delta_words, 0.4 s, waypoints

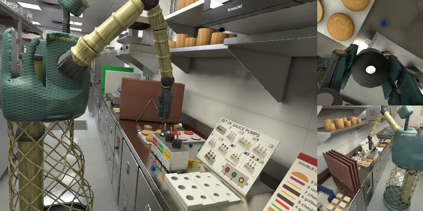R 65 311 1312, 0 100 1, 56 1 -83, 52. Base. Camera 544, 2 19 98, 99 -11 0

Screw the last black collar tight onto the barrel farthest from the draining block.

R right 2 up 10 near 14 tipaway 1 ccw 41 close 13 B500500500
